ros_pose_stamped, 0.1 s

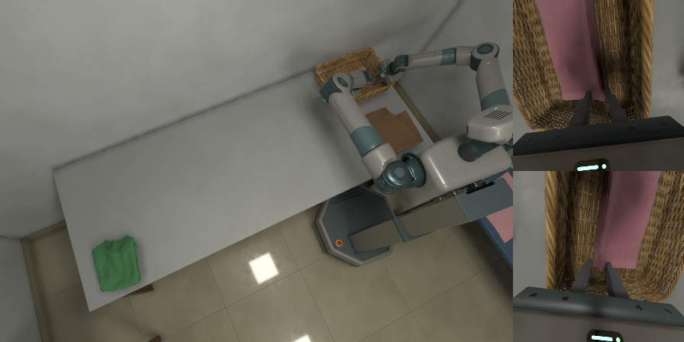R 723 -222 44, 31 4 -95, 94 10 32, 32. L 700 18 44, 31 3 -95, -94 -9 -31, 32. Base. Camera -66 857 1519, 30 -14 -94, -34 -94 3
right_pose: {position: {x: 0.7231, y: -0.2217, z: 0.0437}, orientation: {x: 0.662, y: 0.732, z: 0.120, w: 0.106}}
right_gripper: {position: 0.0323}
left_pose: {position: {x: 0.6999, y: 0.0184, z: 0.0442}, orientation: {x: -0.732, y: 0.662, z: -0.107, w: 0.118}}
left_gripper: {position: 0.0324}
base: {forward: 0.0000, left: 0.0000, turn_left: 0.000}

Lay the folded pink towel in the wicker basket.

right_pose: {position: {x: 0.7183, y: -0.2220, z: 0.0536}, orientation: {x: 0.664, y: 0.735, z: 0.105, w: 0.093}}
left_pose: {position: {x: 0.6951, y: 0.0181, z: 0.0532}, orientation: {x: -0.734, y: 0.664, z: -0.094, w: 0.103}}
